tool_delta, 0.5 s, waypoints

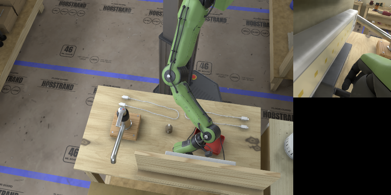R 96 1343 398, -8 92 -39, -99 -1 17, 7, tips 16 31 106, 18 62 108, 7 45 63, -10 43 56. Base. Camera 1393, -3 88 48, 100 4 0

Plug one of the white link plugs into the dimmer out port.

R485499472497502498513t500488502i498513501m500498511r500497510 B500500500
